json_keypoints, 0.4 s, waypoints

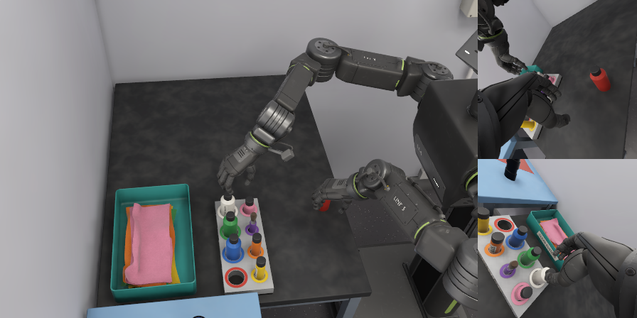R 624 6 168, 1 0 -100, 93 36 1, 36, tips 12 15 104, 18 64 105, 3 64 105, -11 64 102, -24 66 92. L 397 73 148, 0 0 -100, -79 62 0, 37, tips 12 -14 104, 18 -64 105, 3 -64 106, -11 -65 102, -23 -66 92. Base. Camera 739 782 1107, -10 -68 -73, -99 12 3
{"right": {"points": [623.1, 5.0, 287.9, 597.9, -4.7, 167.7, 650.1, 15.8, 168.1], "thumb": [12.3, 15.1, 104.1], "index": [18.1, 63.6, 105.0], "middle": [2.8, 63.8, 105.5], "ring": [-11.0, 64.3, 101.8], "little": [-23.6, 65.6, 92.1]}, "left": {"points": [397.4, 72.6, 268.1, 374.9, 90.8, 148.1, 419.8, 55.4, 148.0], "thumb": [12.3, -14.1, 104.0], "index": [17.6, -64.2, 105.4], "middle": [3.4, -63.8, 105.6], "ring": [-11.0, -64.8, 102.2], "little": [-22.9, -66.2, 91.8]}, "base": [0.0, 0.0, 0.000]}

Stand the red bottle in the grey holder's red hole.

{"right": {"points": [582.8, -140.6, 300.6, 557.2, -150.0, 180.4, 609.9, -130.8, 180.8], "thumb": [12.2, 14.9, 104.1], "middle": [2.9, 64.4, 105.4], "ring": [-11.0, 63.6, 101.8], "little": [-23.5, 65.6, 91.9]}, "left": {"points": [373.0, -34.6, 248.9, 351.1, -16.3, 128.8, 395.3, -53.4, 129.0], "thumb": [12.4, -14.1, 104.0], "index": [17.6, -63.9, 105.4], "middle": [3.4, -63.7, 105.7], "little": [-23.0, -65.5, 91.7]}, "base": [-0.1, 0.0, 0.000]}
